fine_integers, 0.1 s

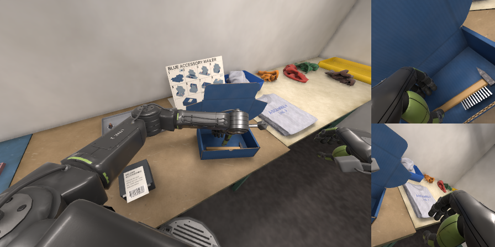R 437 -307 250, 41 0 -91, 91 0 41, 29, tips 15 25 124, 21 69 125, 4 69 125, -12 69 121, -27 71 109. L 509 -31 83, -10 0 -99, -95 -30 10, 38, tips 15 -21 124, 21 -76 126, 4 -73 125, -12 -73 122, -27 -75 110. Base. Head 18 46. Camera 100 22 585, 66 21 -72, 31 -95 0
43687,-30668,24952,19907,19863,4263,2910,1466,2486,12389,2110,6899,12514,401,6893,12483,-1231,6917,12144,-2696,7109,10918,50881,-3134,8316,24809,-18158,-1273,3803,1507,-2112,12409,2105,-7569,12569,411,-7261,12542,-1236,-7312,12158,-2742,-7468,10961,0,0,0,3124,8045

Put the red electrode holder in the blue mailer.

43645,-30685,24956,19904,19857,4261,2974,1489,2527,12367,2138,6903,12484,398,6886,12486,-1230,6969,12150,-2691,7060,10912,50718,-937,11862,24858,-18621,24,4401,1510,-1626,12409,2110,-7700,12521,411,-7727,12542,-1236,-7771,12158,-2740,-7986,10962,-1,-23,-2,3122,8045
